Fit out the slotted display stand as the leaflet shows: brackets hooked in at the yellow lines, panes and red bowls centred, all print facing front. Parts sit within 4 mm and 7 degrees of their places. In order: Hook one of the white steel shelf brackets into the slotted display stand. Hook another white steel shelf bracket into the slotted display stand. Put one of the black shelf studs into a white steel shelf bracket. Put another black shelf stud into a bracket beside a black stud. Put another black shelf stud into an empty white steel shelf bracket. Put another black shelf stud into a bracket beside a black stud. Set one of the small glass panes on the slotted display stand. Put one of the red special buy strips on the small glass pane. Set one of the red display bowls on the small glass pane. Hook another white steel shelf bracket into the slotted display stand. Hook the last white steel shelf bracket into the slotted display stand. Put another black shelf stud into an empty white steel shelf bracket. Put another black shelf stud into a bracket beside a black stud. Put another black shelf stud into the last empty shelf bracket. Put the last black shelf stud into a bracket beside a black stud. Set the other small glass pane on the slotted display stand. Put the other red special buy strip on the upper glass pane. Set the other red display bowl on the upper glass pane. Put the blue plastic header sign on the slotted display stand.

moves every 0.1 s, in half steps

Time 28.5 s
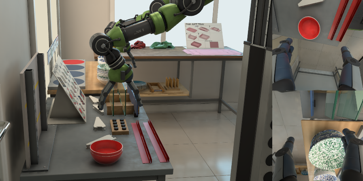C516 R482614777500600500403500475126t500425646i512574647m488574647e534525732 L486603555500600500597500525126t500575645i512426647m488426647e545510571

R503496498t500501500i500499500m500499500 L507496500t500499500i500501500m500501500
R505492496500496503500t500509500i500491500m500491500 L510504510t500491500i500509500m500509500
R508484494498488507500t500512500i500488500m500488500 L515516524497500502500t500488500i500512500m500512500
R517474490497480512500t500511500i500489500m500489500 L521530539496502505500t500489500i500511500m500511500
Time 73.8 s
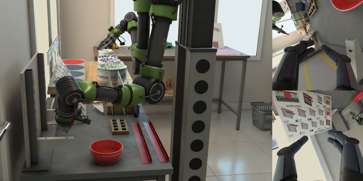C516 R453578737445553436558469425052t500465645i512534647m488534647e509595693 L442620561504547588461582458018t500518645i512483647m488483647e513593573

L532514591469528515500
L533516592469528515500
L533518592469528515500
L535518591470528517500
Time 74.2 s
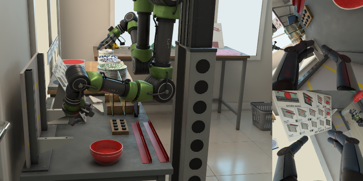C516 R453578737445553436558469425052t500465645i512534647m488534647e509595693 L448623577513564576446569451018t500518645i512483647m488483647e525595583

L535520588470528517500
L535520588470528517500
L537520587470528517500
L537518587472528516500
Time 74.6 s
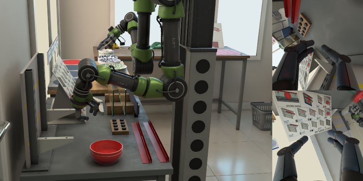C516 R453578738445553436558469425052t500465645i512534647m488534647e509595693 L454627593518579559432553450018t500518645i512483647m488483647e538594586

L539518586472528516500
L539518586472528516500
L540520585471530519500
L541520582473530520500
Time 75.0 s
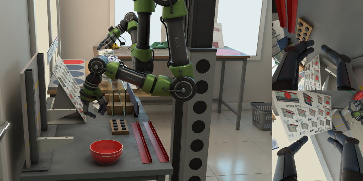C516 R453578738445553436558469425052t500465645i512534647m488534647e509595693 L460631608518590540419537455018t500518645i512483647m488483647e548592580

L542520581474530519500
L542520581474530519500
L542522581474530519500
L544524580474530519500
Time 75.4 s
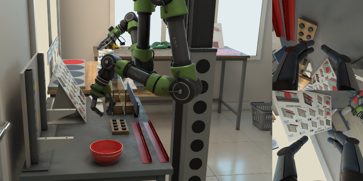C516 R454578738445553436558469425052t500465645i512534647m488534647e509595693 L467635622513597521408519466018t500518645i512483647m488483647e547591569

L545526578477530519500
L544530577477530519500
L539536566480526517500
L532540551485520513500
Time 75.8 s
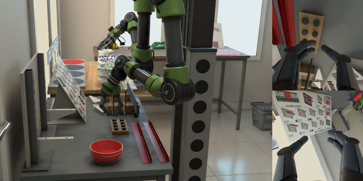C516 R454578738445553436558469425052t500465645i512534647m488534647e509595693 L474640635503600504402504482018t500518645i512483647m488483647e538592565

L521540529490512507500
L511536514
L504524505
hold
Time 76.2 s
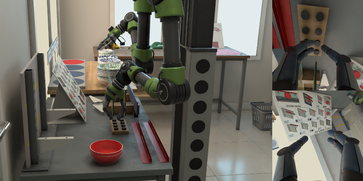C516 R454578738445553436558469425052t500465645i512534647m488534647e509595693 L477647639500600499401500487018t500518645i512483647m488483647e536592566

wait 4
L500500497
hold
L500500497
hold
hold
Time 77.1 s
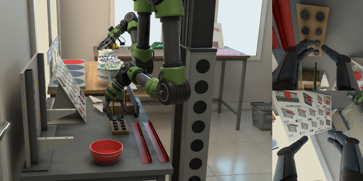C516 R454578738445553436558469425052t500465645i512534647m488534647e509595693 L476647639500600500401500487018t500518645i512483647m488483647e536592566

L500510497501500502500
L500520497
L500526497
L500522500
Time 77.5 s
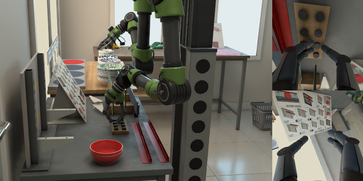C516 R454578738445553436558469425052t500465645i512534647m488534647e509595693 L476651638500600500401500487018t500518645i512483647m488483647e536592565

L500514500
hold
hold
Lt500496500i500504500m500504500
Lt500495500m500505500
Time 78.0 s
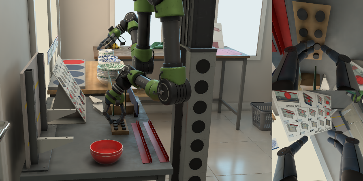C516 R454578738445553436558469425052t500465645i512534647m488534647e509595692 L476651638500600500401500487016t500517646i512484646m488485647e536592565

Lt500500501i500505500
Lt500501499i500505500m500505500
Lt500501499m500501500
Li500505500
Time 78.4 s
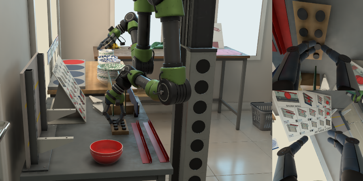C516 R454578738445553436558469425052t500465645i512534647m488534647e509595692 L476651639500600500401500487013t500518645i512488647m488488647e536592565

Lt500497500i500501500m500501500
Lt500494499i500503499m500504499
Lt500493498
Li500504498m500505498
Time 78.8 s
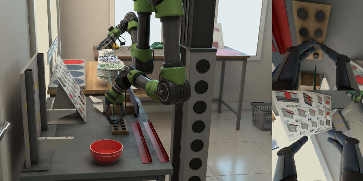C516 R454578738445553436558469425052t500465645i512534647m488534647e509595693 L476651638500600500401500487012t500517646i512488646m488488646e536592565

hold
hold
L502490499i500504499m500504499
L500476497
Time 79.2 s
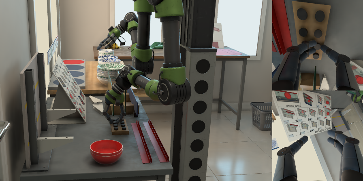C516 R454578738445553436558469425052t500465645i512534647m488534647e509595693 L476651638500600500401500487011t500517645i512489646m488488646e536592565

L495458494498498501500
L489448486500494503500
L472446466501482502500
L456450440502472503500
